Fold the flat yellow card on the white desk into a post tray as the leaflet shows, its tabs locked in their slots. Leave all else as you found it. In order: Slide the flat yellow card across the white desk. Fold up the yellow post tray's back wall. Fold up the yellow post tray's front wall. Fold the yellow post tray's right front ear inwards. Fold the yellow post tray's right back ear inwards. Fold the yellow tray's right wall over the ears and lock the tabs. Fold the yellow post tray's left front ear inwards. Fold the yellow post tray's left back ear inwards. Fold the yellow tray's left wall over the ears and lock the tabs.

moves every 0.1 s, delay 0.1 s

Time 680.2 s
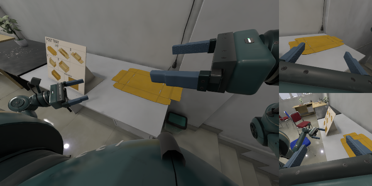C546 R512523298419529551552495585110e600568277 L433577333586507550549510413110e413607246

hold
R500497500 L500497500
R500491500e500491500 L500491500e500491500
R500482500e500483500 L500482500e500482500
R500476500e500477501 L500476500e499478500
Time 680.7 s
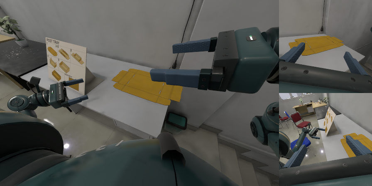C546 R512522298419529551552495585110e600567277 L433577333586507550549510413110e412607246

R500475500e500475502 L500475500e498479501
R500477500e500477502 L500477500e499479501
R500480500e500480500 L500480500e500480500
R500483500e500483498 L500483500e501481499
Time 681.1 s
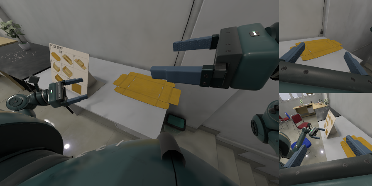C546 R512521298419529551552495585110e600566278 L433575333586507550549510413110e412607246

R500489500e501489495 L500489500e503483498
hold
hold
hold
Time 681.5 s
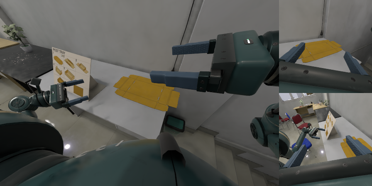C546 R512523298419529551552495585110e600568277 L433578333586507550549510413110e413607246

hold
hold
R508515514498499497460 L511501501499500502460
R515531527497498495500 L522503503497501503460
R519537532496498494500 L527504504496501504460
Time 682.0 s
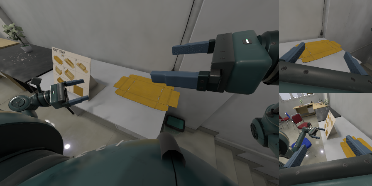C546 R516529304420533549551495586099e602573272 L438578334587510549548509413097e413607246

R518537532496498494500 L526503504496501504460
R518538530496498493500 L525503503496501504460
R520540527495498493500 L525503503496501504460
R522541522495498493500 L526503503496501503460
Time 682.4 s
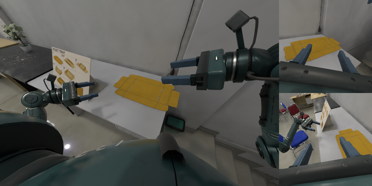C546 R523543315421543545548496588070e605579263 L448579335586517547547507412065e413607247

R524543517495498492500e506509482 L526503503496500503460
R525544513495498492500e506508482 L525503503497500504460
R526544511495497492500e507506483 L525503504497501504460
R527543511495497492500 L525503504496501504466
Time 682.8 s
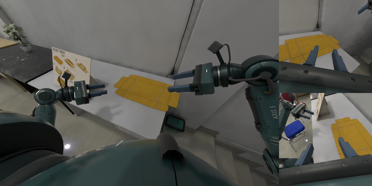C546 R533563323425554538544497590070e608583255 L459581337586524545546505411029e413608250

R527540511496498492500 L525504503496501504500e503501513
R528536512496498493500 L525503503496501504500e505502514
R528535514496498493500 L525503503496501504500e504501515
R529534515496498493500 L525504503496501504500
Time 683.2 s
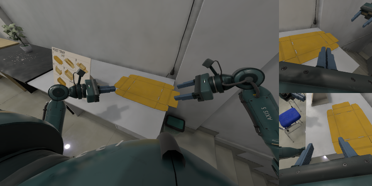C546 R545580328430565531540499592070e610583252 L470582338585532542544502410000e414608257

R527531514496499494500 L523503503497501503500
R517519509498500496500 L514501502498500502500
hold
R500500500 L500500499
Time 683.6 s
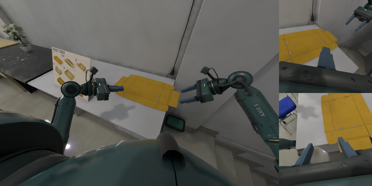C546 R554591333435571527539500592070e610582252 L478583339584537540543500410000e416608261

R500499500500500500500
R500500500
hold
L500500502501500501500
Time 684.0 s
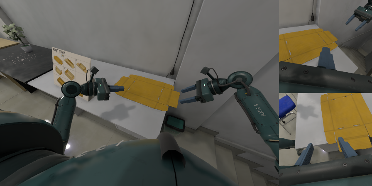C546 R554591333435571527539500592070e611582252 L478583339584537540543500410000e416608261

L500500505504500502500
L500500510507499503500
L499500516510498505500
L499499521514497508500
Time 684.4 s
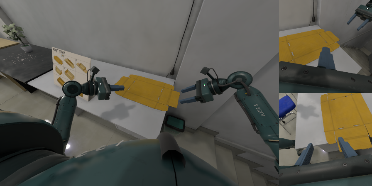C546 R554591333435571527539500592070e611582252 L478583343582537544544508411000e416608262

L498498526518497511500e497497510
L497496530522497513500e496496512
L496494533525496516500e497496513
L496491535528496520500
